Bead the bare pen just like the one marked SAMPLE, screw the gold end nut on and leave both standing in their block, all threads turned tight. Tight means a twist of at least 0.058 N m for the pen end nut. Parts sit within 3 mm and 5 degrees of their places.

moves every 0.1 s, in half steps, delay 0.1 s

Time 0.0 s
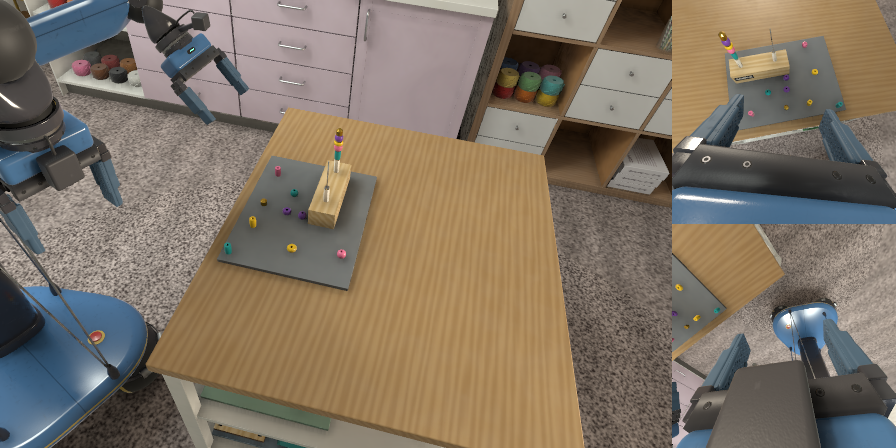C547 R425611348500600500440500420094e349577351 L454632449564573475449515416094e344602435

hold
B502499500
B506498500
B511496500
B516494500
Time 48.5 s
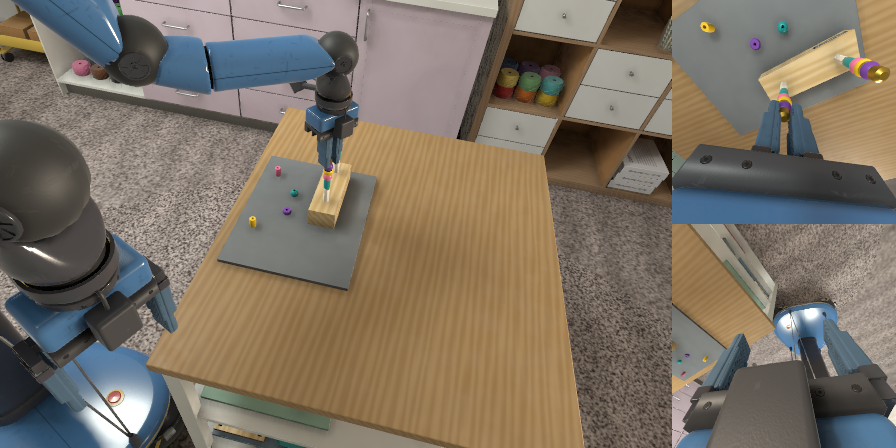C547 R453611303500600500440500420094e378577306 L505653437500600500583500556014e430585411

L498500500500602500500
L498500500500604498500
L500500500500604500500
L500500500500602500500
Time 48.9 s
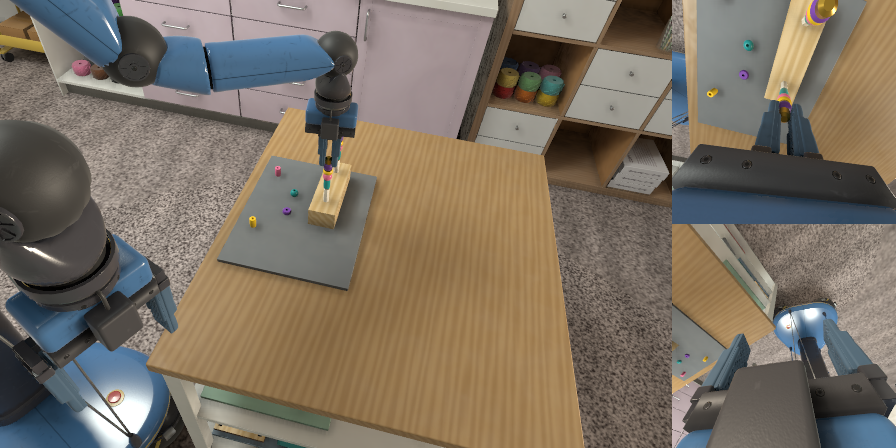C547 R453611303500600500440500420094e378577306 L505653437500600500598500481014e430586411

L500500500500602500510
L498500500500602500508
L500500500500580500500
L500500500500538500500
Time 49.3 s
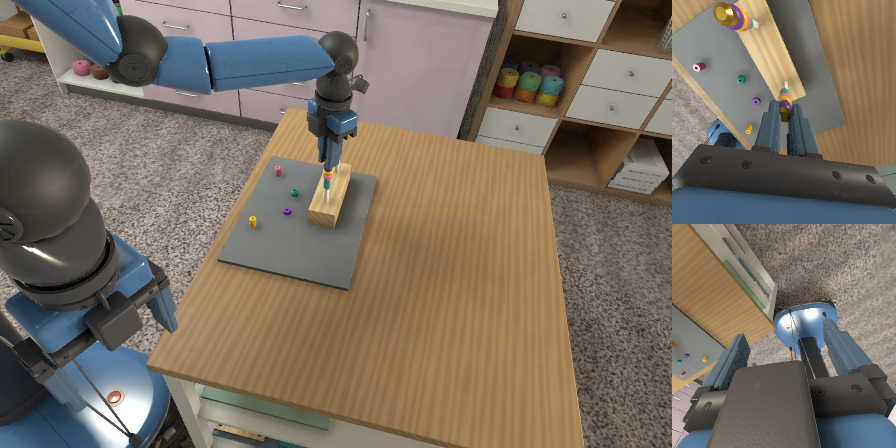C547 R453611303500600500440500420094e378577306 L505653436500600500559500419014e430585411

hold
hold
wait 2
L498498500500456500500
L498498500500414500500
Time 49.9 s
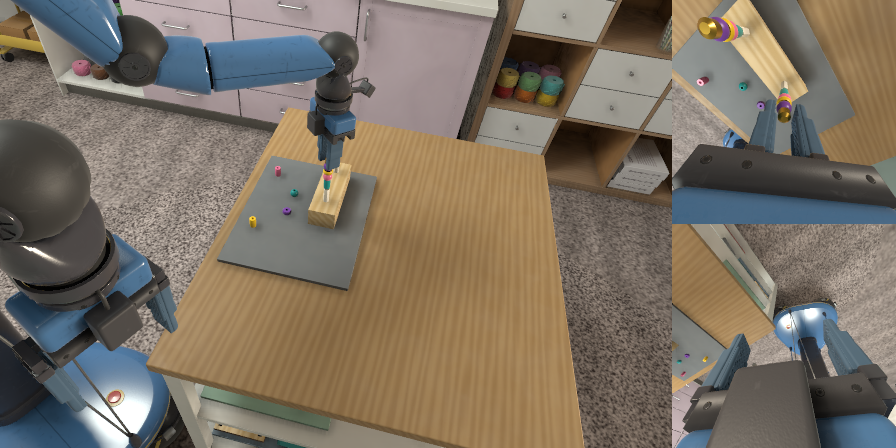C547 R453611303500600500440500420094e378577306 L505653436500600500551500414022e430585411

L500500500500400500500
L500500500500398500500
L500498500500396500500
L500498500500398500500
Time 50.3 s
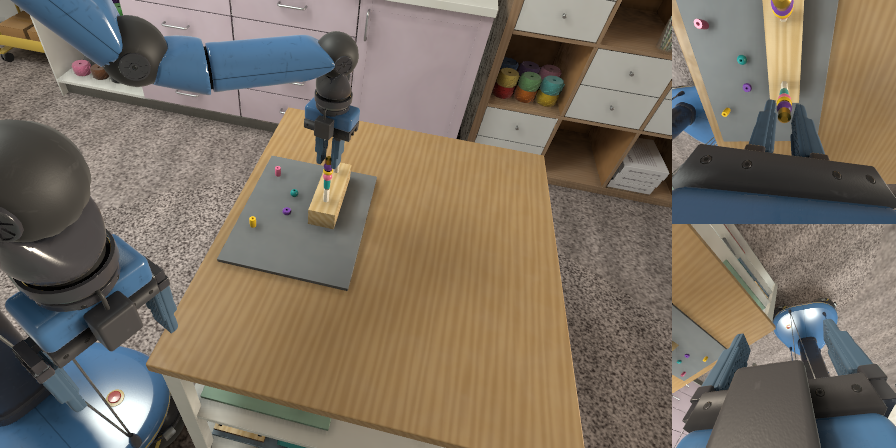C547 R453611303500600500440500420094e378577306 L505653437500600500595500468022e430585411

L500500500500398500500
L500500500500398500500
L498500500500396500500
L498498500500396500500
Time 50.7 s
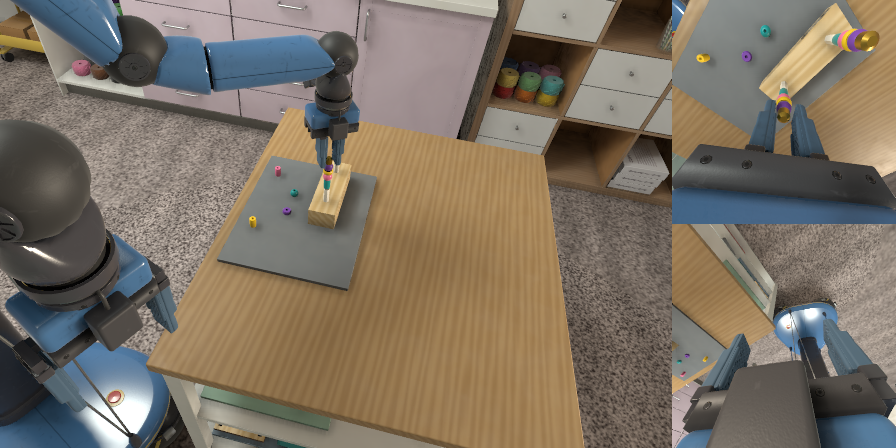C547 R453611303500600500440500420094e378577306 L505653437500600500590500544022e430586411

L500498500500398500500
L500500500500398500500
L500500500500398500500
L500500500500398500500
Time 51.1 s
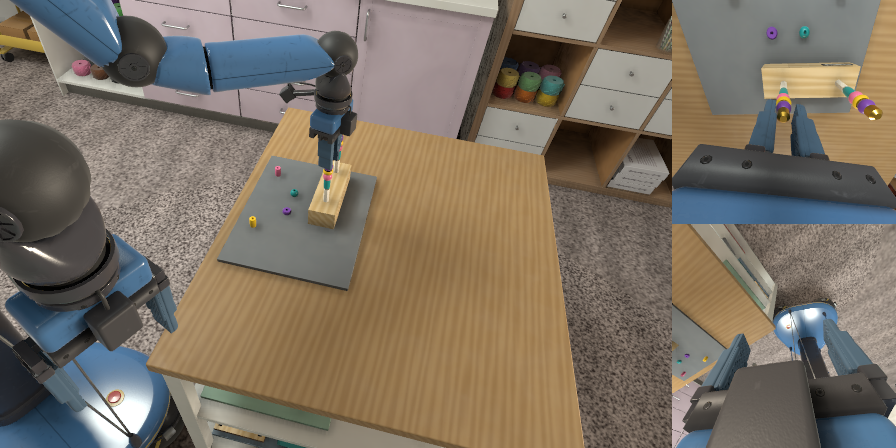C547 R453611303500600500440500420094e378577306 L505653437500600500532500595022e430586411

L500500500500398500500
L500498500500398500500
L500498500500398500500
L498498500500398500500
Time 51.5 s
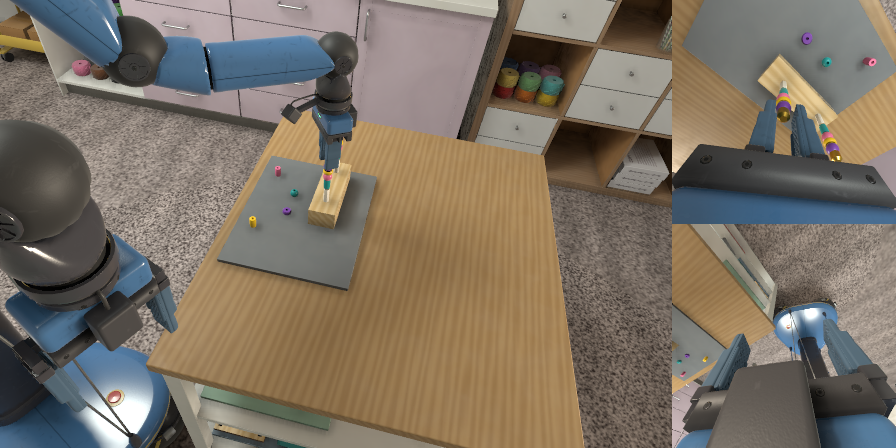C547 R453611303500600500440500420094e378577306 L505653437500600500456500590022e430586411

L498500500500398500500
L500500500500398500500
L500500500500398500500
L500498500500398498500
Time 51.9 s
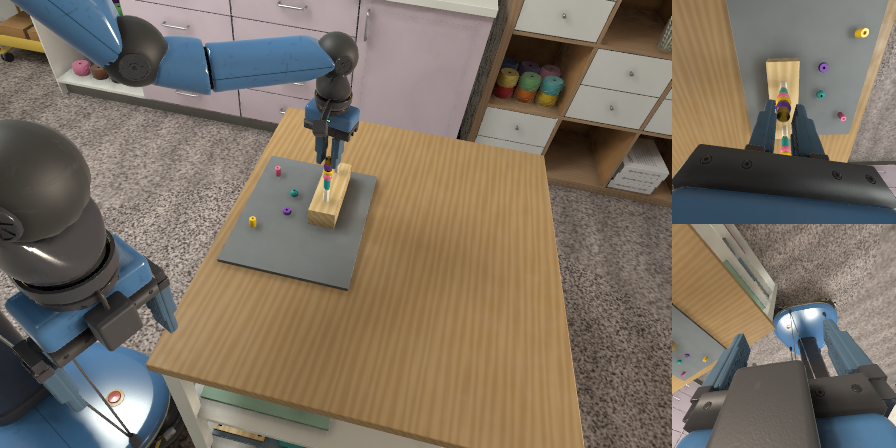C547 R453611303500600500440500420094e378577306 L505653437500600500406499533022e430585411

L500498500500396498500
L498500500500398500500
L498500500500398500500
L500500500500398500500
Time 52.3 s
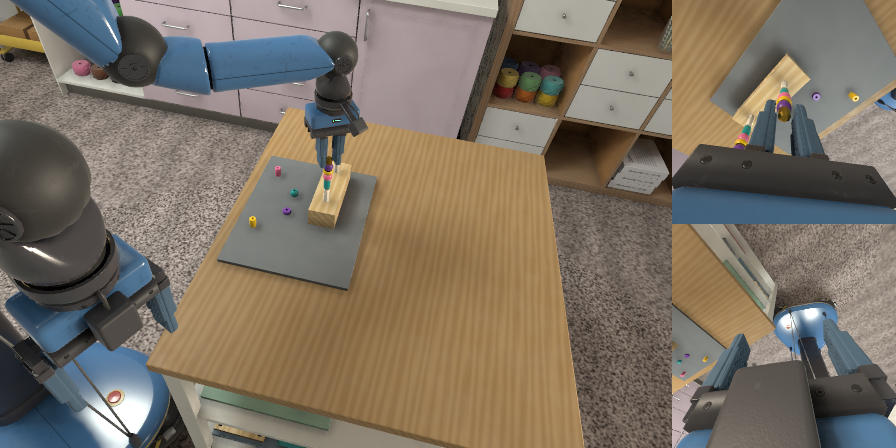C547 R453611303500600500440500420094e378577306 L505653437500600500414500449022e430586411

L500500498500398500500
L500498498500398500500
L500498500500396500500
L500500500500404500500
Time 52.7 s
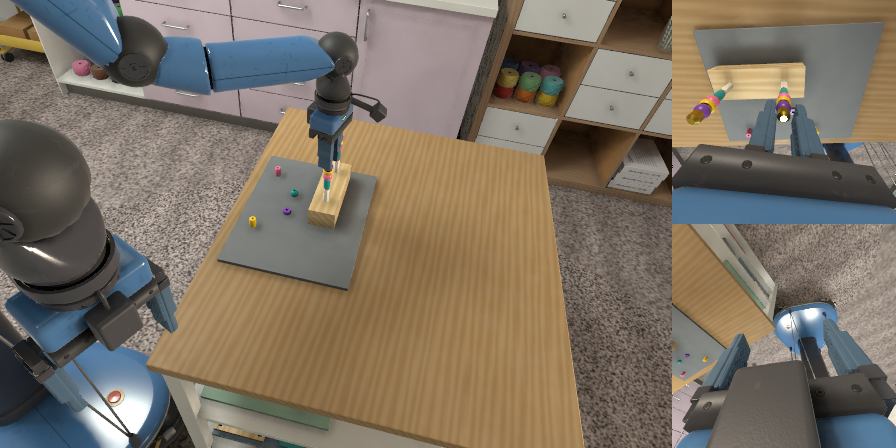C547 R453611303500600500440500420094e378577306 L505653436500600500466500406022e430586411

L500500500500442500500
L500498500500480500500
hold
L498500500500500500488
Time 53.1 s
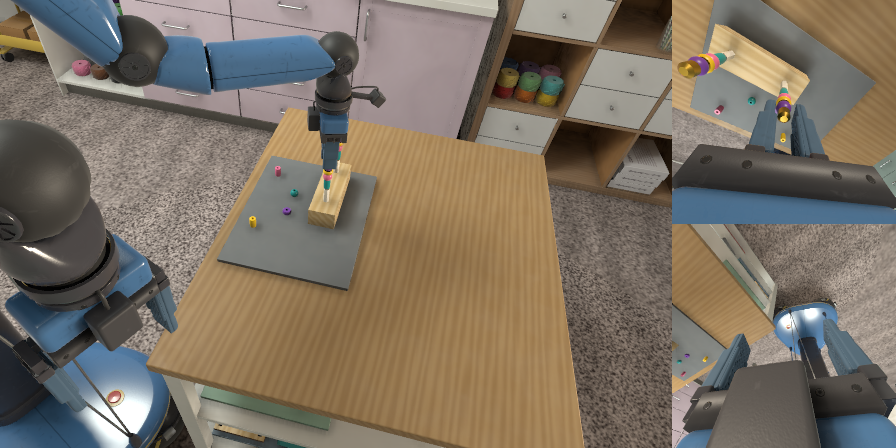C547 R453611303500600500440500420094e378577306 L505653436500600500511500401022e430585411

L498500500
hold
hold
hold
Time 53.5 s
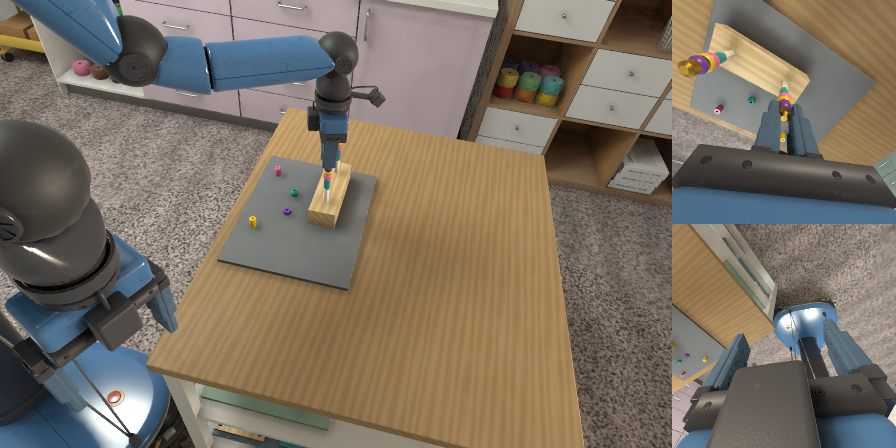C547 R453611303500600500440500420094e378577306 L505653436500600500512500401015e430585411

hold
L500498500500508498500
L500498500500544498500
L500498500500582500500
L500500500500598500500
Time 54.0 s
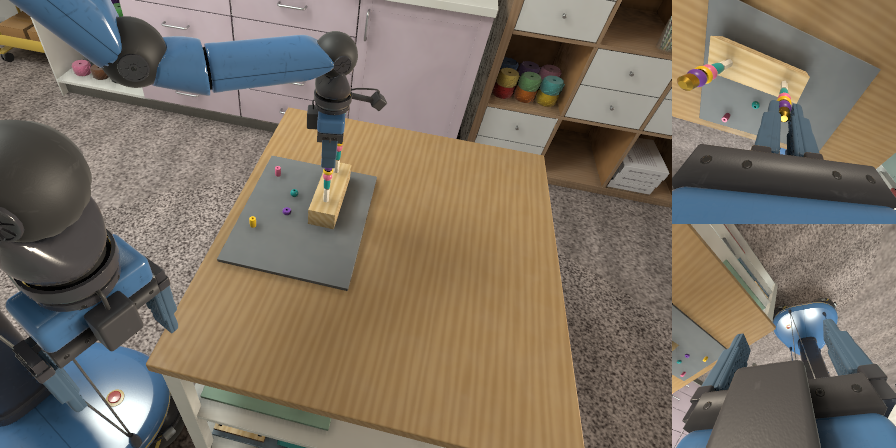C547 R453611303500600500440500420094e378577306 L505653436500600500488500401014e430586411

L500500500500602500500
L500500500500602500500
L500500500500602500500
L500498500500602500500
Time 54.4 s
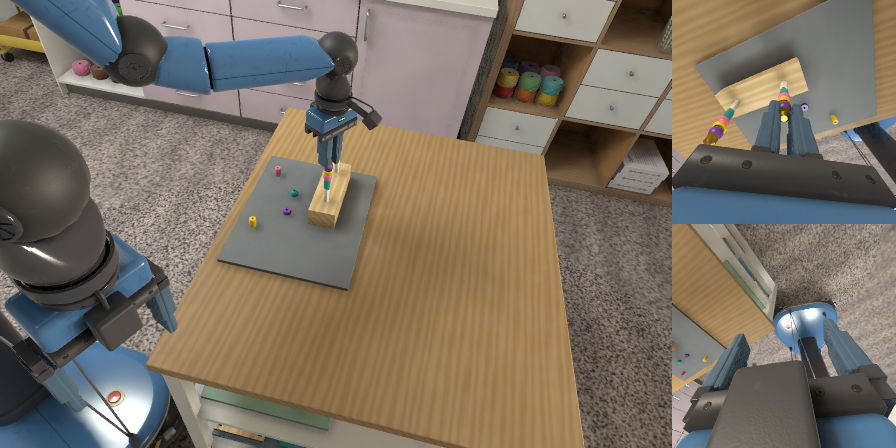C547 R453611303500600500440500420094e378577306 L505653436500600500422500437014e430586411

L500498500500602500500
L498500500500604500500
L498500500500604500500
L498500500500602500500
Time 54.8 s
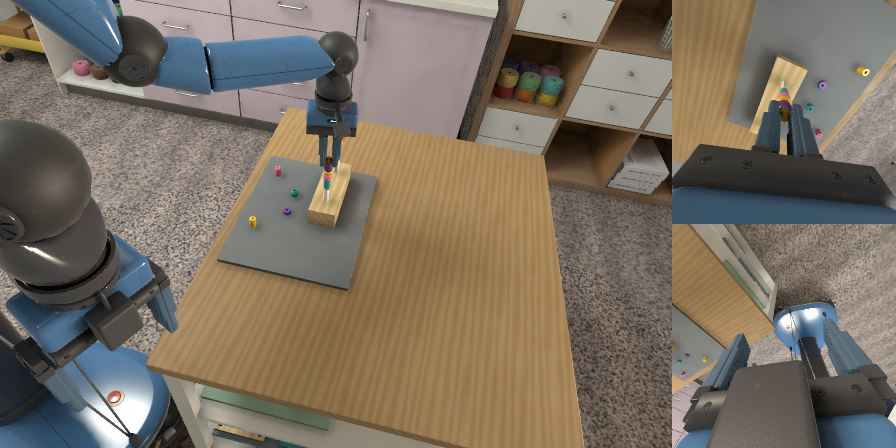C547 R453611303500600500440500420094e378577306 L505653437500600500401500511014e430586411

L500498500500602500500
L500498500500602500500
L500500500500602500500
L498500500500602500500
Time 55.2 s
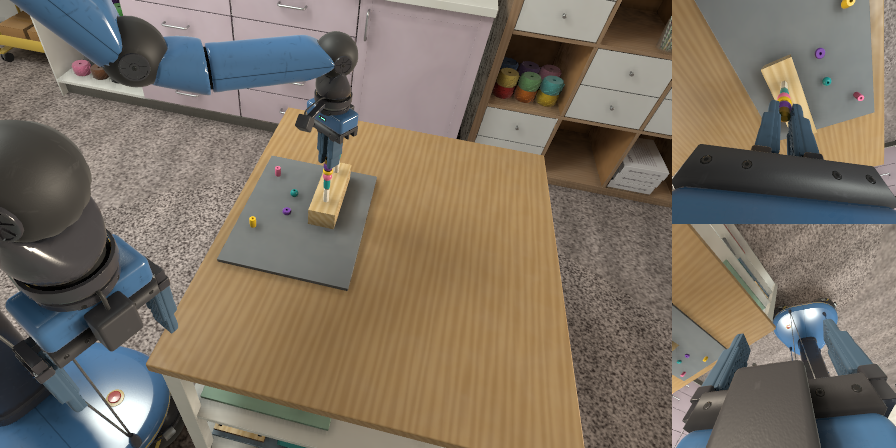C547 R453611303500600500440500420094e378577306 L505653437500600500437500577014e430586411

L498498500500604500500
L498498500500604500500
L500498500500602500500
L500498500500602500500
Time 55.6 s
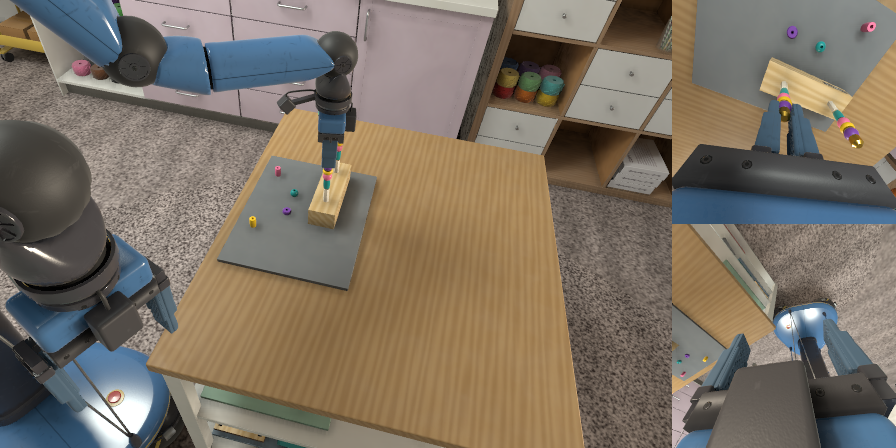C547 R453611303500600500440500420094e378577306 L505653437500600500510500600014e430586411

L500500500502602500500
L500500500502602500500
L498498500500602500500
L498498500500602500500
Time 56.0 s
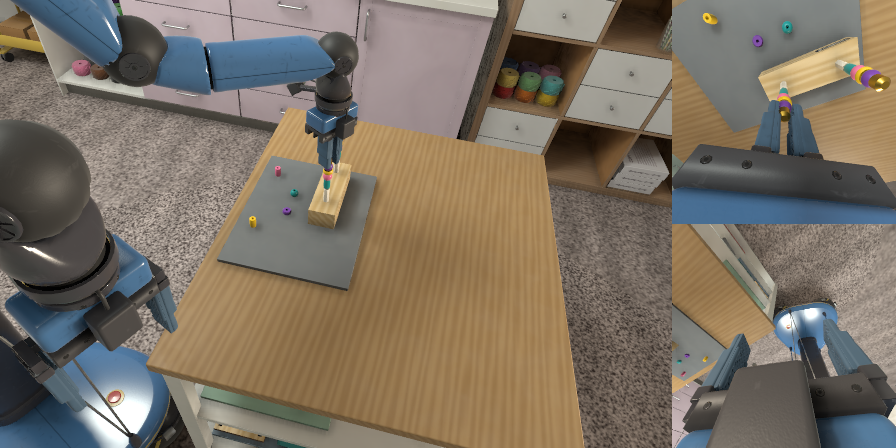C547 R453611303500600500440500420094e378577306 L505653436500600500577500564014e430585411

L500498500500602500500
L500500500500602500500
L500500500500604500500
L498498500500604500500
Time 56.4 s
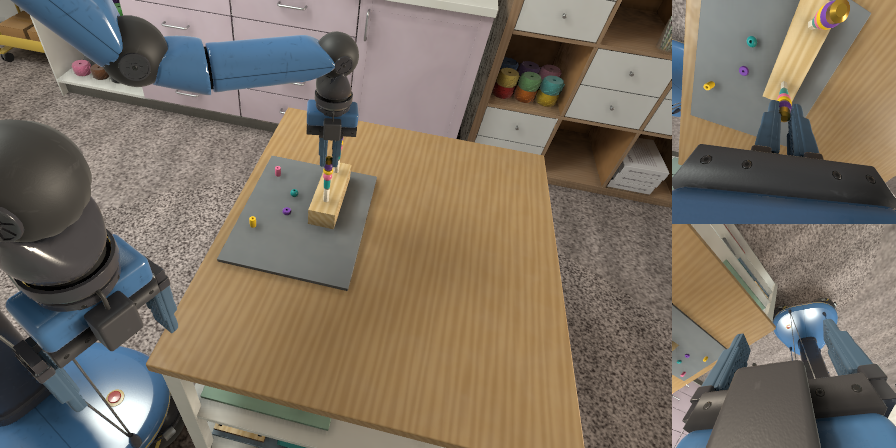C547 R453611303500600500440500420094e378577306 L505653437500600500598500481014e430585411

L498498500500602500510
L500500500500602500508
L500500500500596500500
L500500500500560500500
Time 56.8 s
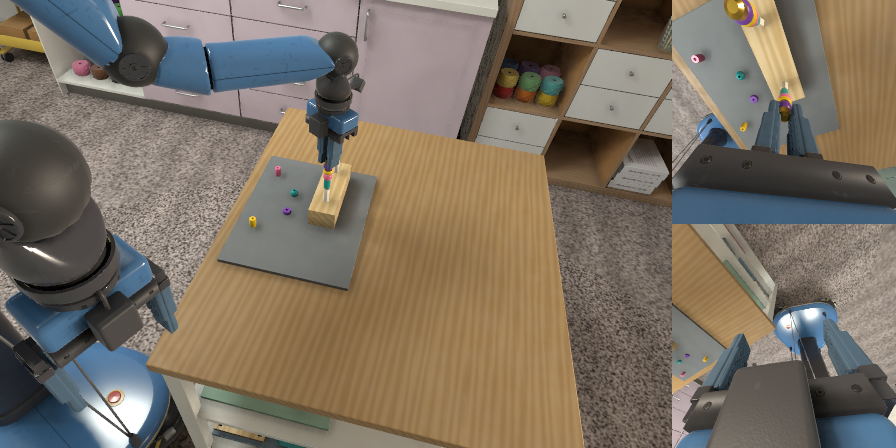C547 R453611303500600500440500420094e378577306 L505653437500600500558500419014e430586411

hold
L500498500
hold
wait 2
L498500500500458500500
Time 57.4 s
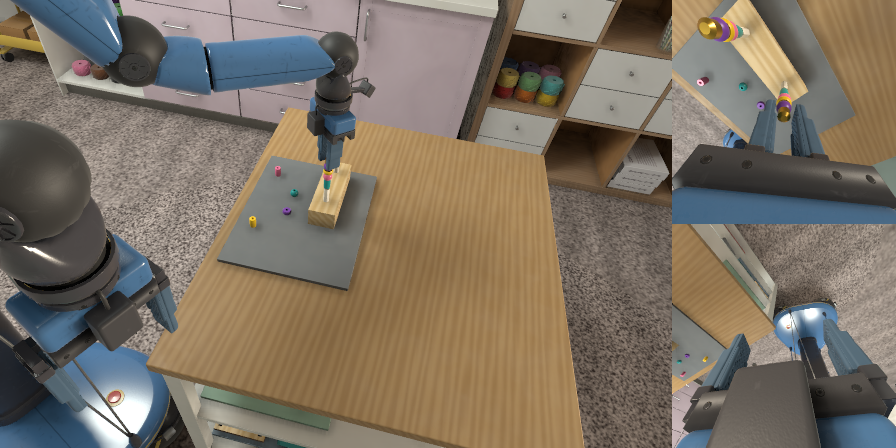C547 R453611303500600500440500420094e378577306 L505653436500600500551500414022e430586411

L498500500500414500500
L500498500500398500500
L500498500500398500500
L500500500500398500500
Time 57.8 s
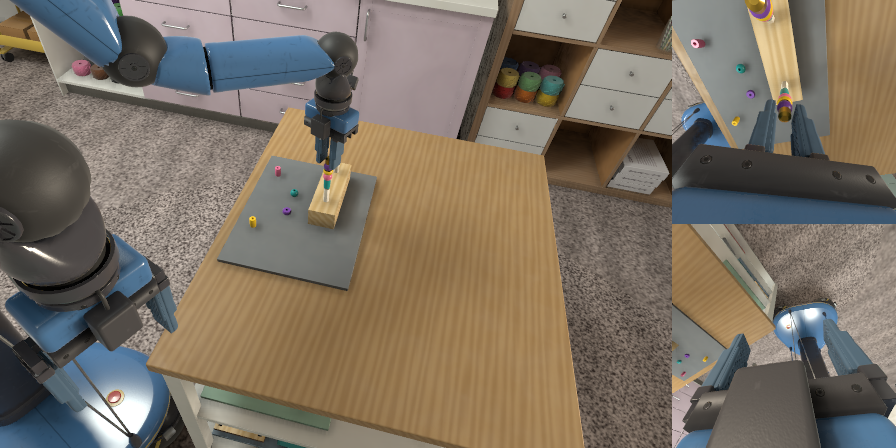C547 R453611303500600500440500420094e378577306 L505653437500600500587500450022e430586411

L500500500500398500500
L500498500500398500500
L500498500500398500500
L500500500500396500500
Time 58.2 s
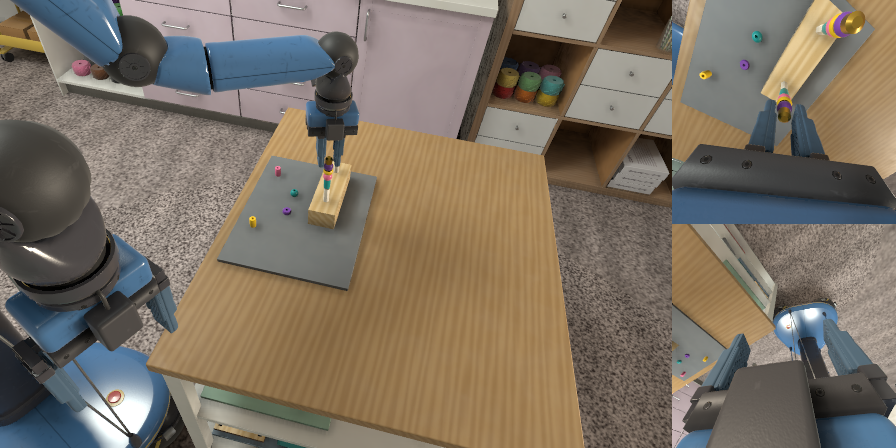C547 R453611303500600500440500420094e378577306 L505653437500600500597500525022e430586411

L500500500500396500500
L500500500500398500500
L498498500500398500500
L498498500500398500500
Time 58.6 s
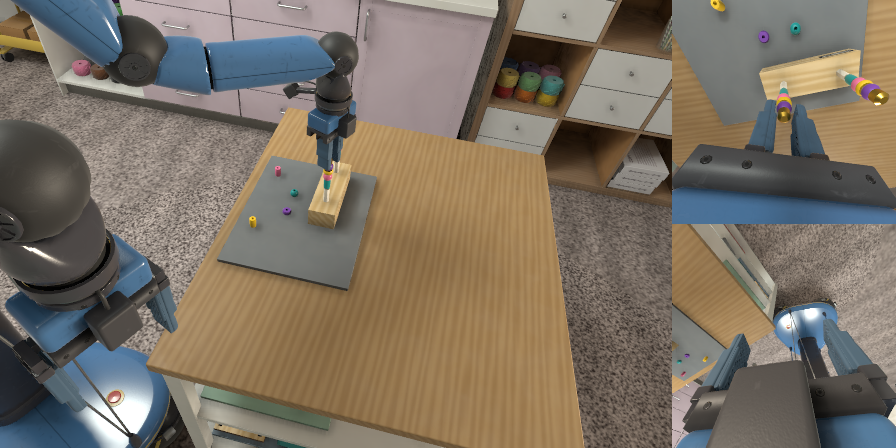C547 R453611303500600500440500420094e378577306 L505653437500600500542500591022e430586411

L500500500500398500500
L500500500500398500500
L500498500500398500500
L500500500500398500500
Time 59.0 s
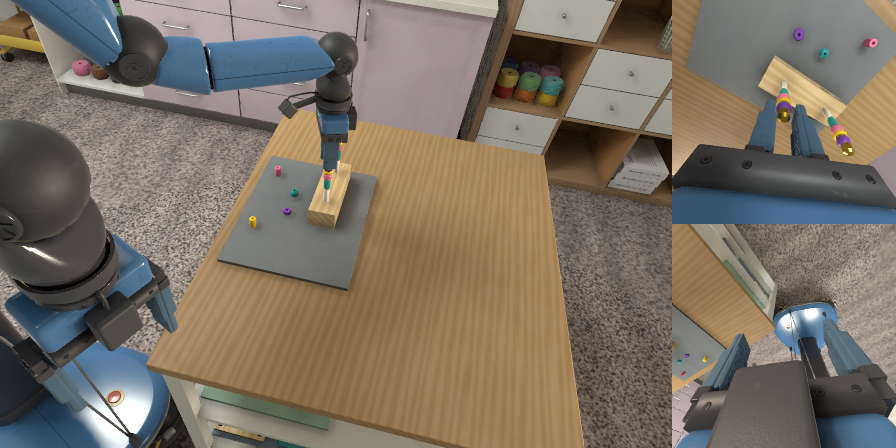C547 R453611303500600500440500420094e378577306 L505653437500600500475500597022e430586411

L500500500500398500500
L498498500500398500500
L498498500500398500500
L500500500500396500500
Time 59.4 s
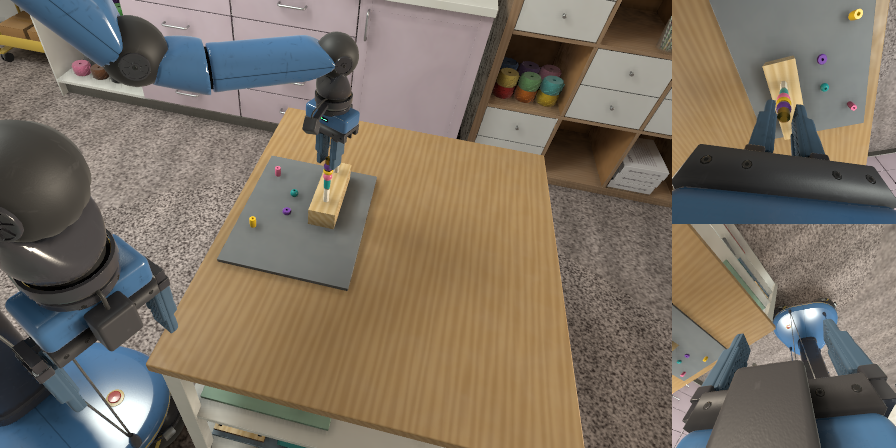C547 R453611303500600500440500420094e378577306 L505653437500600500410500543022e430586411

L500500500500396500500
L500498500500398500500
L500500500500398500500
L500500500500398498500
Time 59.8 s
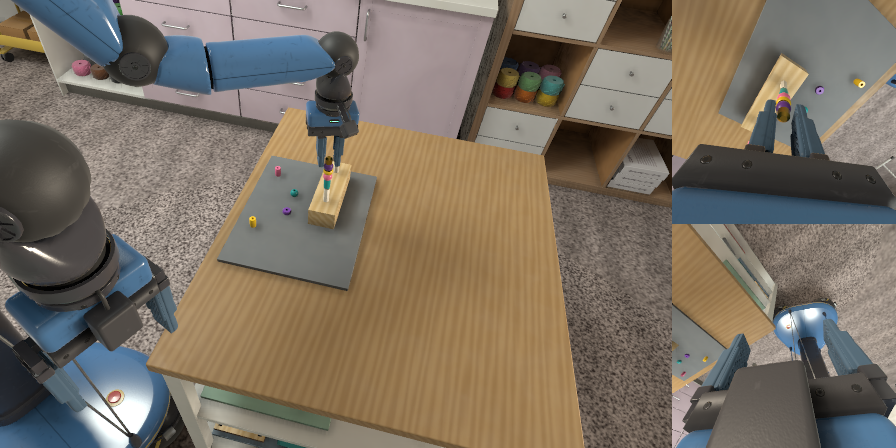C547 R453611303500600500440500420094e378577306 L505653437499600500406500467022e430585411

L498498498500398498500
L498498498500398500500
L500500500500398500500
L500500500500398500500
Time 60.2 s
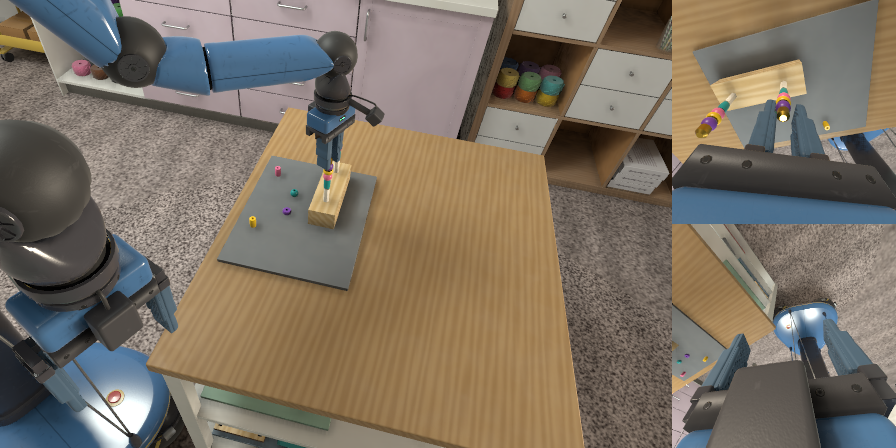C547 R453611303500600500440500420094e378577306 L505653436500600500457500410022e430586411

L500500500500404500500
L500500500500440500500
hold
L500498500500498500500
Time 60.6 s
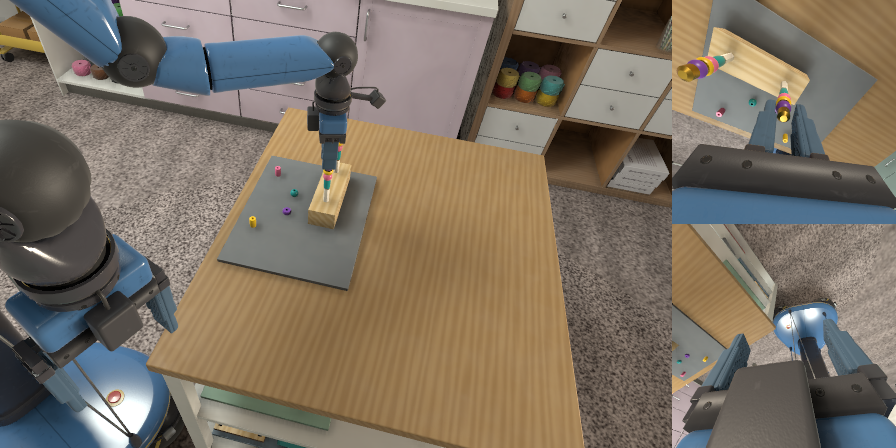C547 R453611303500600500440500420094e378577306 L505653436500600500510500400022e430586411

L500498500500500500488
hold
hold
hold
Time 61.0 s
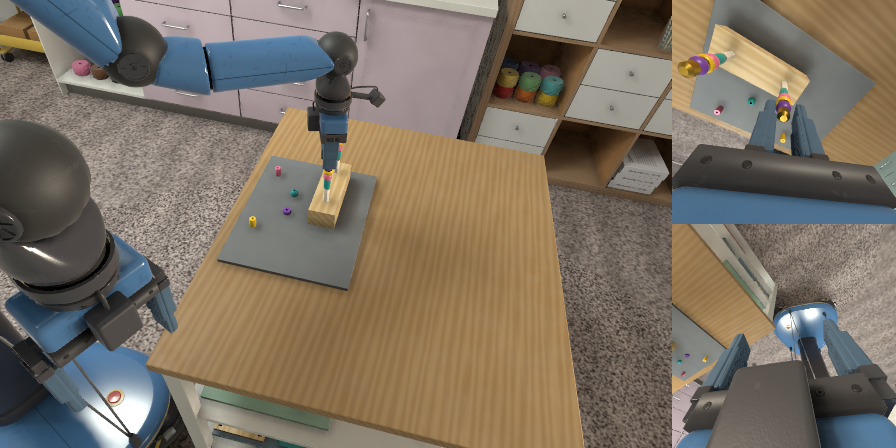C547 R453611303500600500440500420094e378577306 L505653436500600500511500401018e430586411

hold
hold
L498500500500508500500
L498500500500544500500
L500500500500582500500
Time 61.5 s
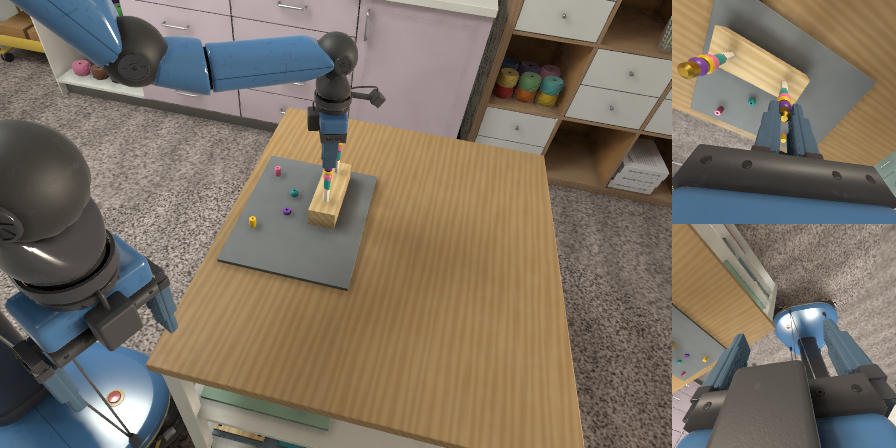C547 R453611303500600500440500420094e378577306 L505653436500600500509500400015e430586411

L500500500500598500500
L500500500500602500500
L500500500500602500500
L500500500500602500500
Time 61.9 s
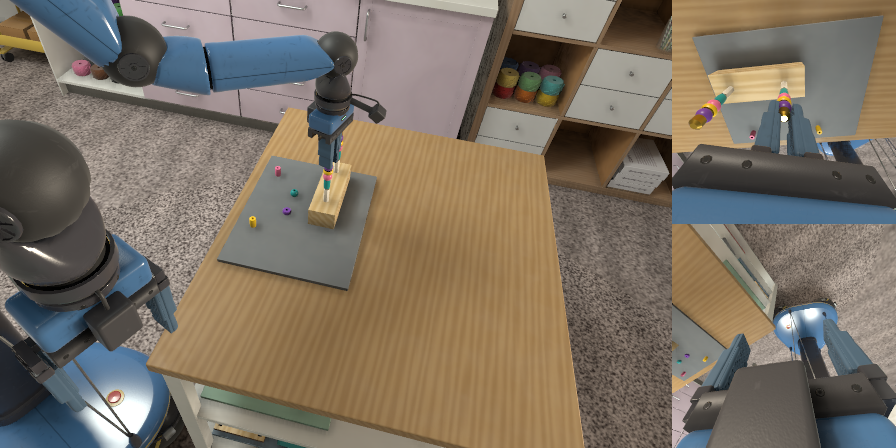C547 R453611303500600500440500420094e378577306 L505653436500600500436500424015e430586411

L500500500500602500500
L500500500500602500500
L498500500500604500500
L498500500500602500500
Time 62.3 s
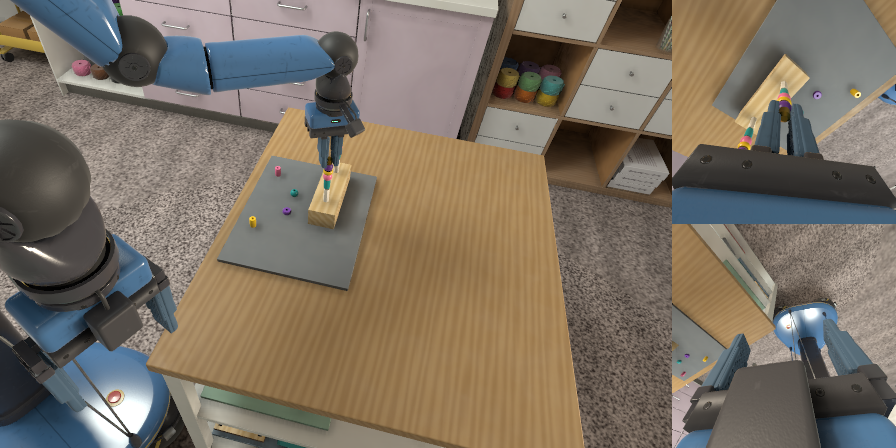C547 R453611303500600500440500420094e378577306 L505653436500600500400500491015e430586411

L500500500500602500500
L500500500500604500500
L500500500500602500500
L500500500500602500500
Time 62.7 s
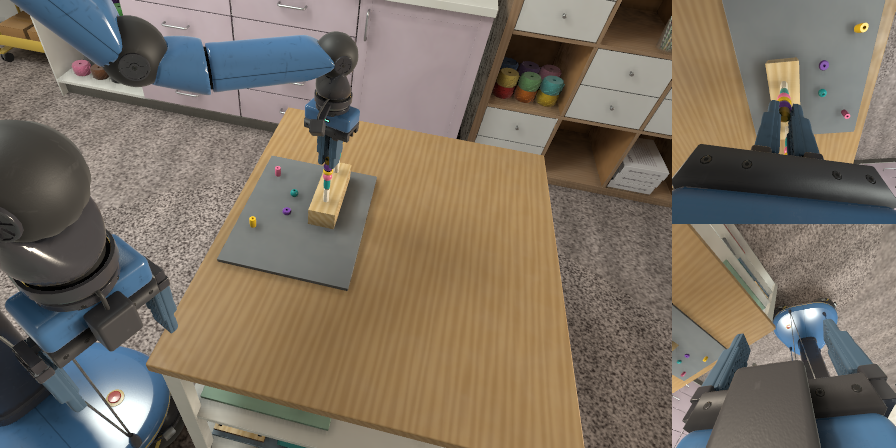C547 R453611303500600500440500420094e378577306 L505653436500600500417500556015e430586411

L498500500500602500500
L498500500500602500500
L500500500500604500500
L500500500500604500500
